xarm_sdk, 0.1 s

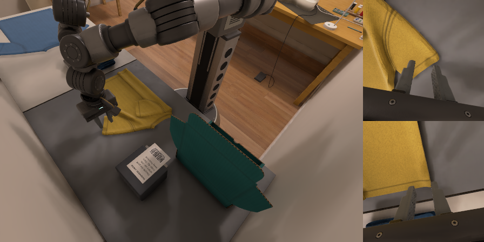R 603 -65 44, 0 0 -100, 100 8 0, 27. L 649 162 48, 0 -1 -100, 100 7 0, 30. Base. Camera 718 593 625, -43 -38 -82, -77 64 10
right.set_servo_cartesian([602.5, -64.6, 44.3, -179.8, -0.1, 94.5])
right.set_gripper_position(211)
left.set_servo_cartesian([648.8, 162.1, 47.7, -179.9, 0.3, 94.3])
left.set_gripper_position(234)
base.move(0.0, 0.0, 0.0)

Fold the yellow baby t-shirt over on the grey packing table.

right.set_servo_cartesian([602.0, -64.3, 44.5, -180.0, -0.2, 94.5])
left.set_servo_cartesian([647.9, 162.4, 48.6, -179.9, 0.3, 94.2])
